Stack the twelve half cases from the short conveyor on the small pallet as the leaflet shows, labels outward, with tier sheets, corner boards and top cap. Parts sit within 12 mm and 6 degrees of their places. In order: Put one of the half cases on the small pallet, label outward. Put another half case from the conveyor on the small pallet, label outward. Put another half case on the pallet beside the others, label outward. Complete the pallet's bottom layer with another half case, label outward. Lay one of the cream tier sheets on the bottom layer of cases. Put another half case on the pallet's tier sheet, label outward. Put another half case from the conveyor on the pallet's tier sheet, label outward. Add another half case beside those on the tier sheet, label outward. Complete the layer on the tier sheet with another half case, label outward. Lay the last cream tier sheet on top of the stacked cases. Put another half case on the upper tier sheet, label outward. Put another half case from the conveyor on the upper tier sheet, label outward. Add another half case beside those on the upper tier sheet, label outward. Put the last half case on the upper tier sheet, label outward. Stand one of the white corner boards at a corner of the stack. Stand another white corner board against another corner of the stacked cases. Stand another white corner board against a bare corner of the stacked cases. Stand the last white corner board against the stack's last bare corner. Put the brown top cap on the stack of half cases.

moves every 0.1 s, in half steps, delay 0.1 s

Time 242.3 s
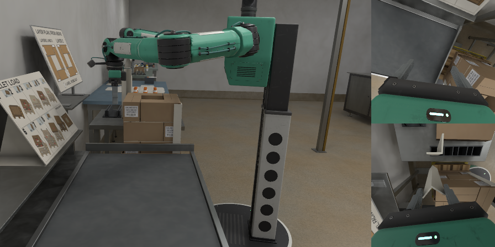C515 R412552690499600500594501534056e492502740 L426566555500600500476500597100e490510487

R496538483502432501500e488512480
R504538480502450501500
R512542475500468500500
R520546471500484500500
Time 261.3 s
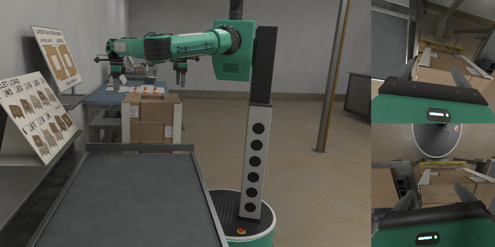C515 R492563683500600499524499403110e482521776 L412567627500600500486500599100e469509554

B523431482
B523430482
B522431482
B522433482
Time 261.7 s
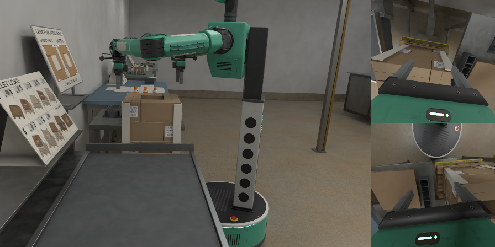C515 R490563714500600499520499402110e484521802 L408566662500600500490500600100e463509581

B521436484
B519440485
B518444485
B517451487
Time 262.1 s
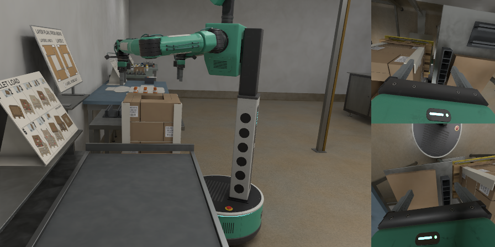C515 R490563747500600499515499401110e488521835 L406567698500600500495500600100e456509615

B515456489
B513462490
B511468492
B508476494
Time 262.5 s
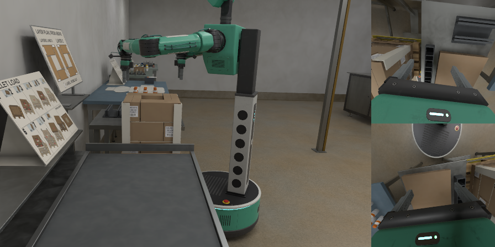C515 R491563770500600499511499401110e493521862 L405566724500600500499500600100e452509644

B505483496
B503491497
hold
hold
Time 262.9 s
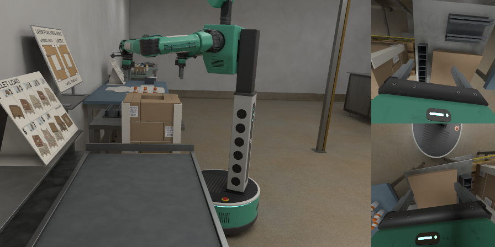C515 R492563776500600499510499401110e494521867 L405566731500600499500501600100e451509649

hold
hold
hold
R503512503 L502510516500500500511
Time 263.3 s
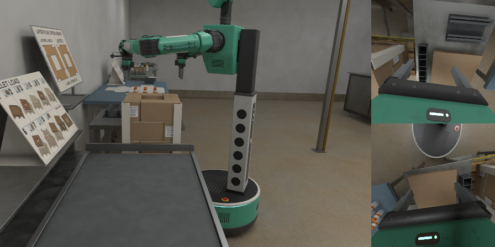C515 R492563775500600499510499401110e494521867 L405566730500600500500500600100e451509649

R503528503 L500526532500498500500
R504554506 L497552557
R503578508 L494572580500496500500
R503600508500502500500 L495584595500494500500
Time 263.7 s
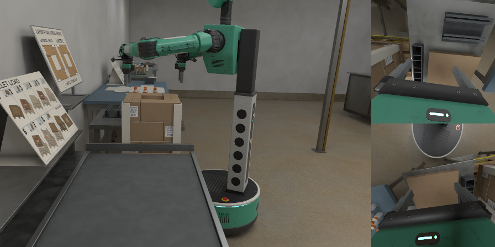C515 R492574776500600499510499401110e497527869 L404577741500600500498500600110e447515659

R504616510 L494590597
R506624511502502501500 L496594593499496502500
R507622509e530552505 L495598588499494502500e480548595
R506604507e525542503 L496600576e489546588
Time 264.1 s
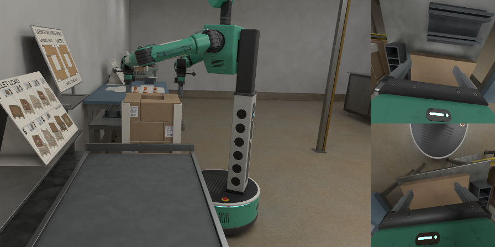C515 R493597778501600500509500400110e502537870 L403595759501600499495501600110e442523674

R503586508499502502500e523536503 L496598559502496501500
R502562505 L497576540502496501500
R503538503 L499550523
R504518501 L502524512
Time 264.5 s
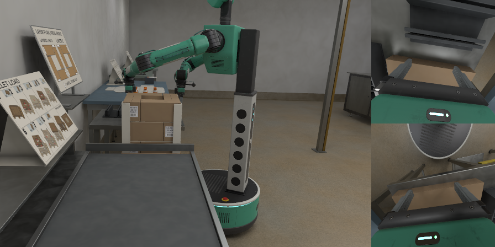C515 R493615779500600500508500400110e507546870 L402614770501600499492501600110e441533690

hold
hold
hold
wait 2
R500504500 L503508499
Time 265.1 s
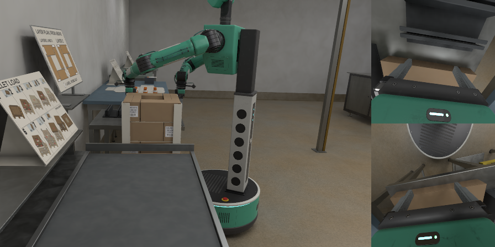C515 R493615779500600500508500400110e507547870 L402615771500600499492501600110e442534691

R498512499 L504522500
R498524499 L506538500499500502500
R496534499 L508548501
R494540498 L511546500
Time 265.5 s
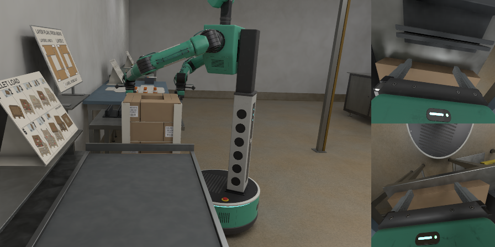C515 R493619779500600500508500400110e508548869 L402622771500600499492501600110e442536692

R492538499 L513534501
R492530499 L514518501
R492520499 L513504501
R494510500
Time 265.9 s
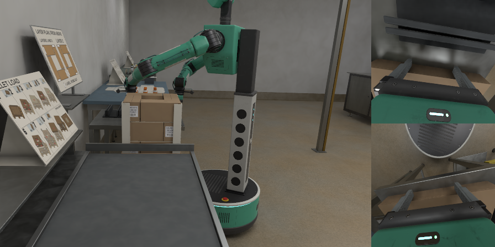C515 R491627778500600500508500400110e509551868 L404628771500600499492501600110e444540693

R496504500 L504498500
R498500499
hold
hold
hold
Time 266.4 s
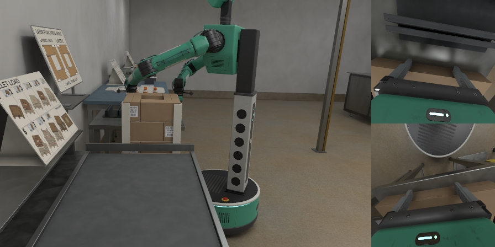C515 R489628778500600500508500400110e509552867 L405628771500600499492501600110e444540693

R498496499 L506496502
R494496498 L509496504
R490498498 L514498503
R489498500 L516498502
hold
